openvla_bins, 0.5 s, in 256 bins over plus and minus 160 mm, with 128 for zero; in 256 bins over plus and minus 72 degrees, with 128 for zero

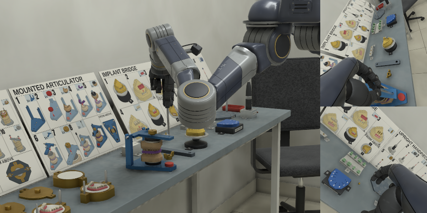R 372 -144 2146, 2 98 19, -89 -7 45, 68, tips 15 5 124, 23 88 125, 6 88 125, -10 41 66, -21 40 59. L 24 -13 1629, 2 98 20, -4 20 -98, 5, tips 15 -36 124, 24 -54 125, 6 -58 125, -10 -43 56, -22 -41 51. Base. Camera 521, -2 -98 -19

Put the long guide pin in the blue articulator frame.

128 128 128 128 128 128 182 128 128 128 128 128 128 128 128 128 128 128 128 128 128 128 129 137 131 129 128 130 0 128 128 128 128 128 128 128 128 128 128 128 128 128 128 128 128 128 128
